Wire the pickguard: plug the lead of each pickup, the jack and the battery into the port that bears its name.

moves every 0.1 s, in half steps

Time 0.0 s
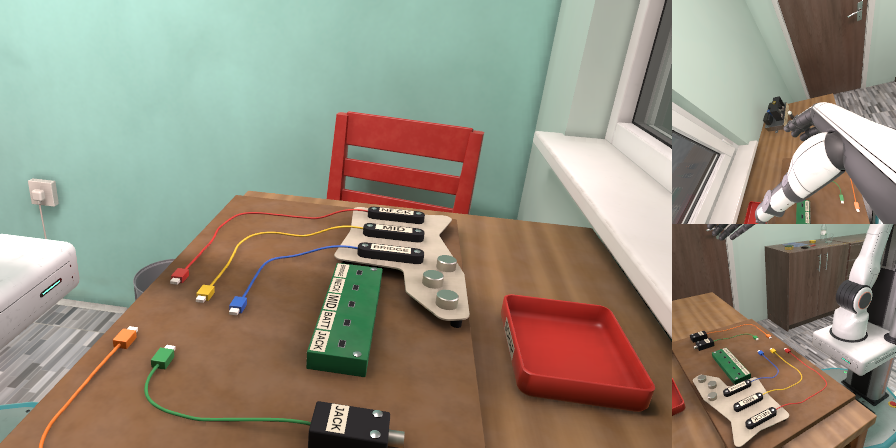C523 R483472349582556492475523406136t521485675i530648677m506649678r482650673l460647646e339463407

hold
Ri499500500m500498500
Ri497500500m500473498r500485502l500497502
Ri494500500m501437479r501441491l502469509
Ri493500499m502423446r502416458l509424494
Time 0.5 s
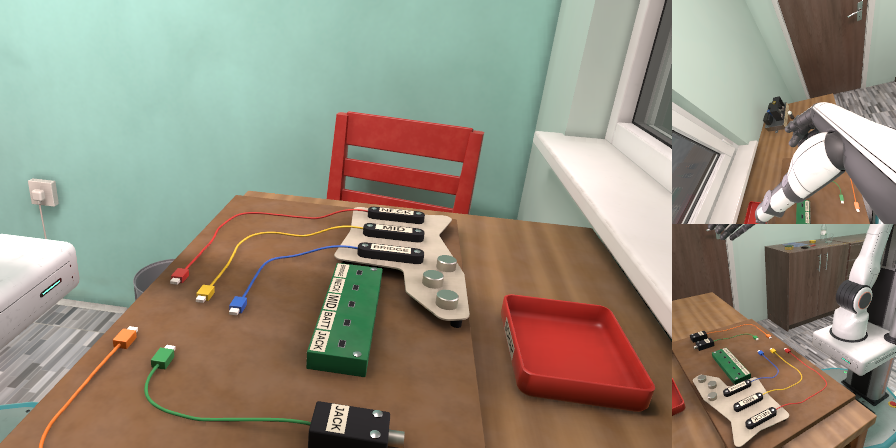C523 R483472349582556492475523406127t521485675i527648677m506617674r482627674l461638650e339463407

Rm503444439r503429424l511414454
Rm502477456r501467434l507445436
Rm501495483r501494465l501486451
Rm500498491l500502478
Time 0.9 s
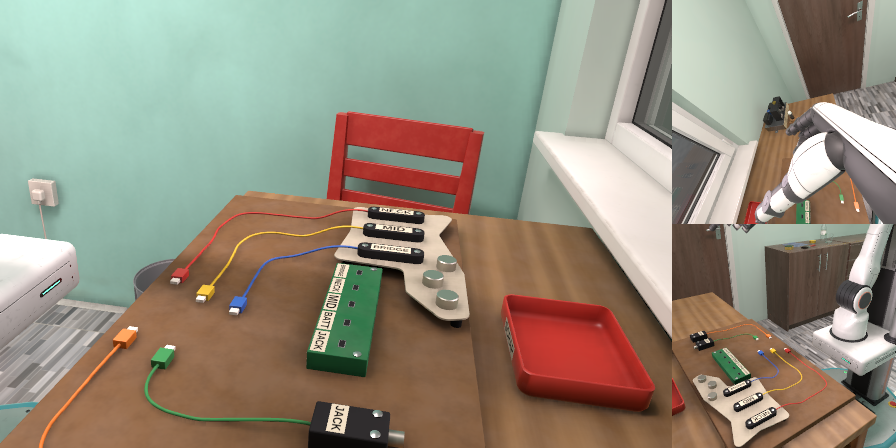C523 R483472349582556492475523406097t521484675i522643678m509562611r485556596l469555591e339463407

Ri499501500m500500494r501501497l501501492
R503508497497498500500t500506501i499496500l501500495
R509518494493496501500t500511501i500490500
R513530493487494504500t500513501i500488500
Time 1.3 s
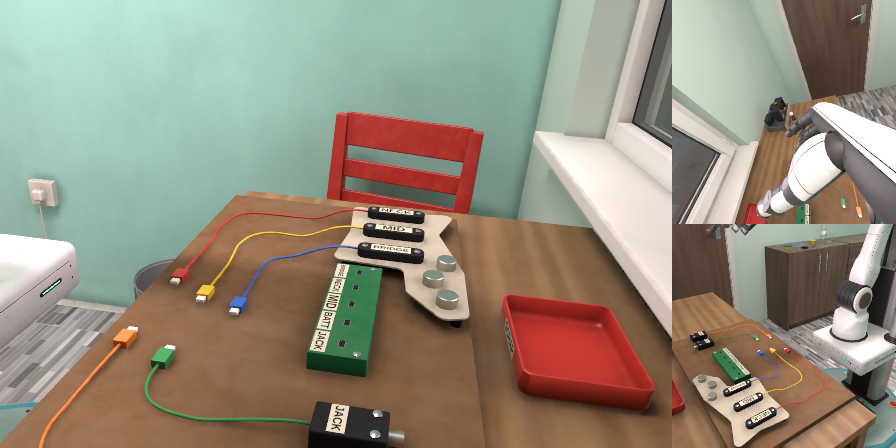C523 R484474348582557492477519405084t522493676i521635678m509562606r486557594l470555585e339463407

R517540492484494504500t500513500i500489500
R521548490480490505500t500512500i500488500
R524558488476486507500t500513500i500488500
R523566486474484505500t500513500i500489500
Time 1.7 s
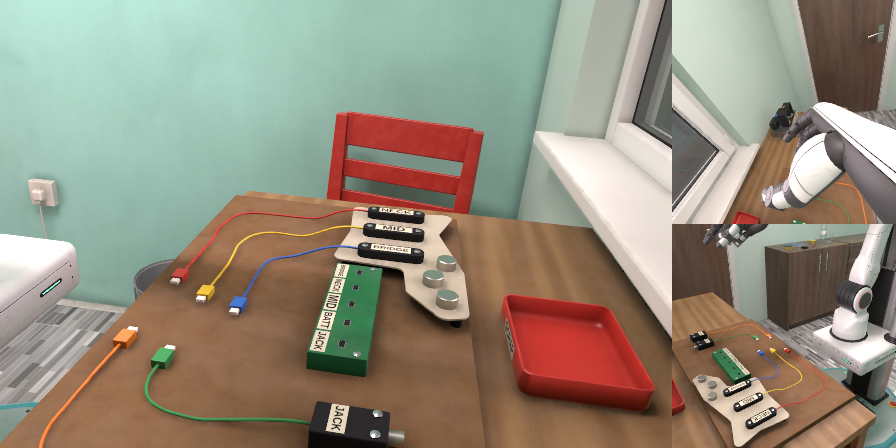C523 R489484346580559490484505401064t522507677i521622678m509562606r486557594l470555585e339463407

R521570488474482505500t500512500i500488495
R517568492476478507500t500510499i500488489
R513568493477478508500t500509494i501488482
R509570492479476507500t500510486i502489484
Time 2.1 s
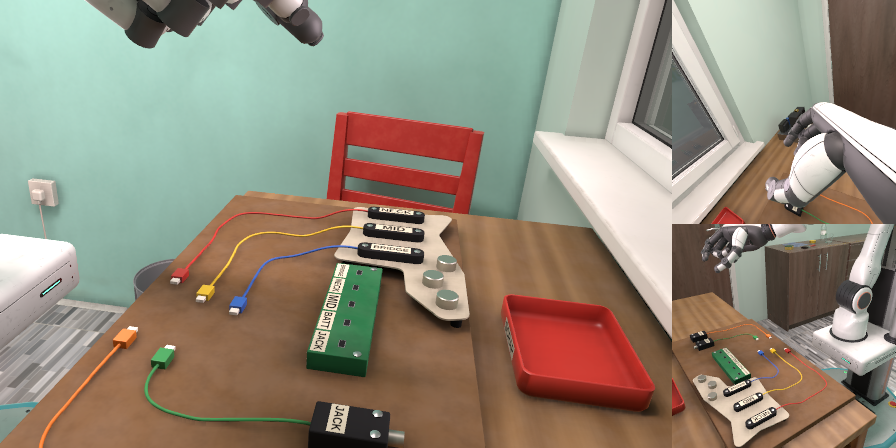C523 R493502343578562491502483401038t522523673i522603663m509562606r486557594l470555585e340463409

R506574494481476510500t500509484i502490490
R500576497483474511500t500503491i502490496
R496574499486474511500t501505491
R490576501490474513500t502510494i501495500
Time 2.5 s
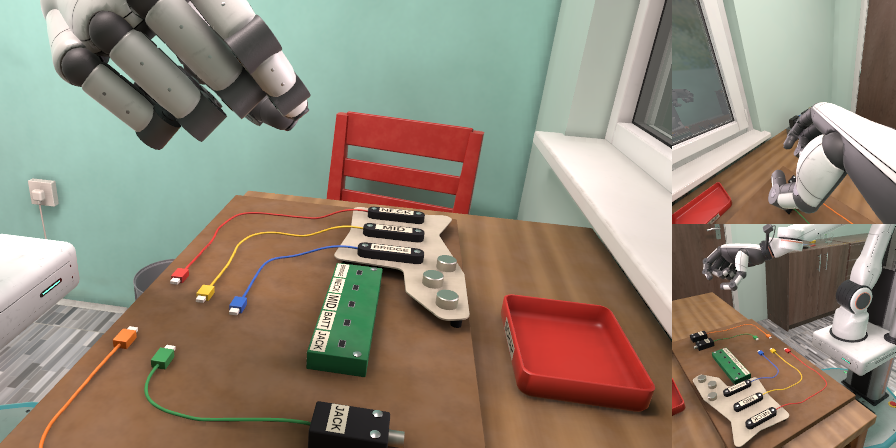C523 R493519343573568499524472407024t523531658i525593656m509562606r486557594l470555585e342463411

R486574503494474514500t502511495i500496500
R483570503494474514500t501509498
R482566501494474514500
R482564501494474514500t500502500i500499500
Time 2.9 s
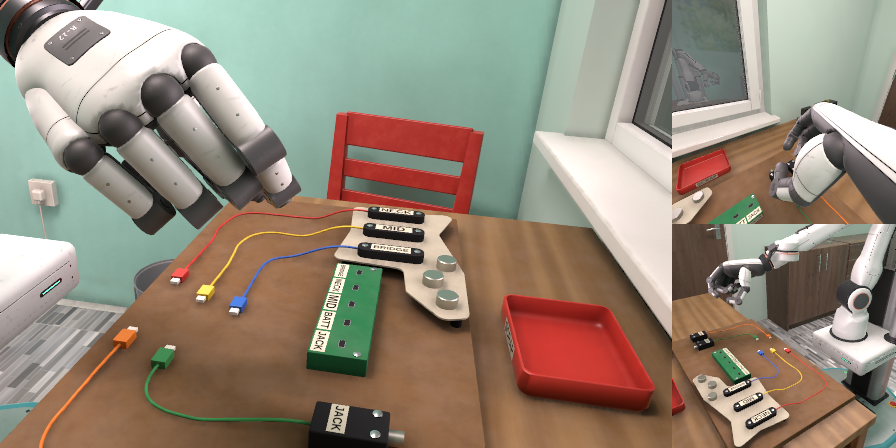C523 R489535344564576509545472415013t524542654i525590657m509562606r486557594l470555585e346462413

R480560500496472513500
R480550500496472510500t500501500
R479550501497472511500t500499499i500498499m500500499
R479546501498474513500t501503499i501495498m500500497r500500497l501500497
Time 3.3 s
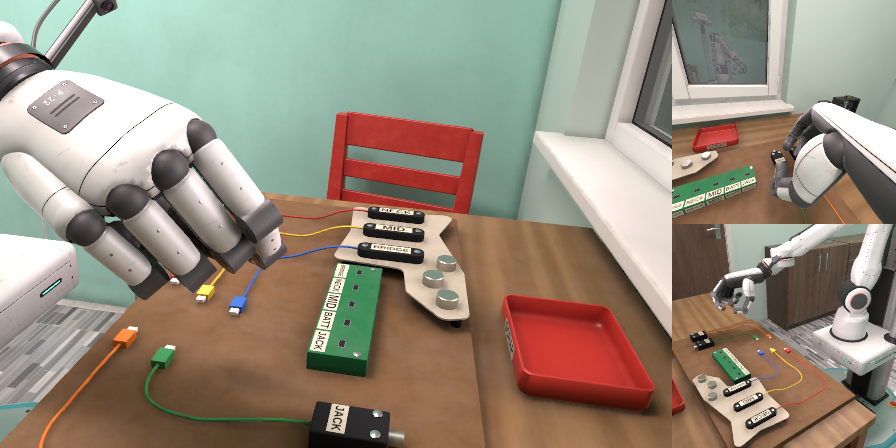C523 R485547344554582519565474428012t524542654i525589656m509562605r486557594l470555585e353460412

R476544501500474511500t500501500i500499500m500500501r500500501l501500500
R475542503500474511500i500501500m500500501r500500501
R473540504501474513500
R473536504503474511500
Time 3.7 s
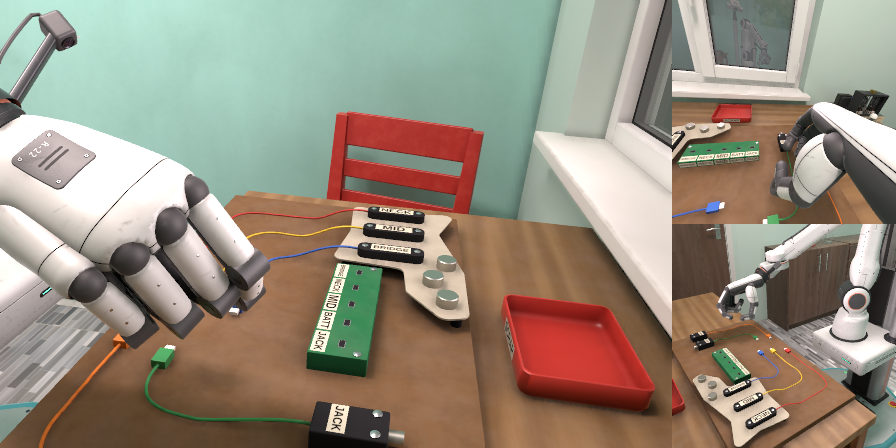C523 R479555345543586528578480441010t524544654i525589656m509562605r486557594l470555585e360459408

R473536504503474511500
R472534502503474511500
R472532502503474511500
R470530501503476511500
